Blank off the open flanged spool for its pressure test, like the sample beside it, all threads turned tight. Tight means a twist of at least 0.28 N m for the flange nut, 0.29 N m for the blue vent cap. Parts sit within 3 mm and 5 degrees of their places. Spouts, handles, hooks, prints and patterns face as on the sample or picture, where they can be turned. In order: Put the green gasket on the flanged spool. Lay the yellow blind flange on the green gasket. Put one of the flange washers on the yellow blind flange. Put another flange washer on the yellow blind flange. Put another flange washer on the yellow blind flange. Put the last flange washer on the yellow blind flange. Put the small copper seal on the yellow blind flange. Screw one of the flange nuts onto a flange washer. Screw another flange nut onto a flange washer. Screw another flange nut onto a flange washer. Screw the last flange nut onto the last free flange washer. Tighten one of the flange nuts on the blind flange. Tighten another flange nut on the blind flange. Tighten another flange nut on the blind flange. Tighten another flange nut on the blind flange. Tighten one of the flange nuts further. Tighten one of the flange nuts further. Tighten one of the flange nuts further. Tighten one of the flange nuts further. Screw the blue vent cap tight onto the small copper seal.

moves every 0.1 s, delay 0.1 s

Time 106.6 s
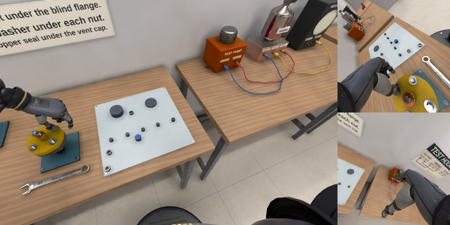C552 R554522353500600500483500599096t515488623i521606624m504606625r487607622l472604602e615518295 L402619330487599496406486469016t517473623i515427625m507457574r490460566l479461560e364553254

L486502512t499508501
L494500517t496507501
L503499517t493504500
L512500513t493499500
L516500504t494496499e502497506
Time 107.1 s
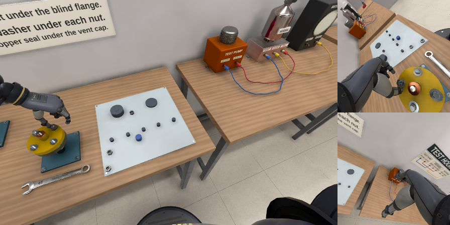C552 R554522353500600500483500599096t515488623i521606624m504606625r487607622l472604602e616518295 L399619336487599495406486469029t517486625i515427625m507457574r490460566l479461560e366554257

L517499496t497493499
L512499488t501492500
L505500483t504493500
L496500482t506497500
L488501485t507501501
